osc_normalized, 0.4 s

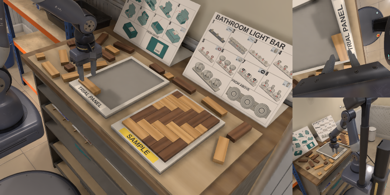R 388 -34 79, 0 0 -100, -100 2 0, 43. Base. Camera -100 -798 741, 56 51 -65, 72 -69 8

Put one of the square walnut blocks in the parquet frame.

[0.037, 0.461, -0.002, -0.013, 0.004, 0.014, 0.22, 0.000, 0.000, 0.000]
